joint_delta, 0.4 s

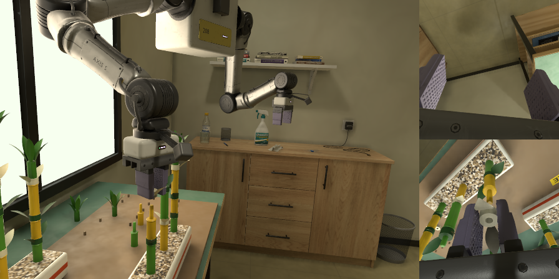R joints 8 70 -39 86 70 -60 11, 360 -563 243, 0 0 -100, -3 -100 0, 20. L joints -16 14 -3 133 14 -115 13, 273 264 309, 0 0 -100, 0 -100 0, 94. Torso joints 651. Base. Camera 758 -923 441, -58 79 -18, 80 60 4

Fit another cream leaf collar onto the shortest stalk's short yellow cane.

R501494498493495503498480 B500500500
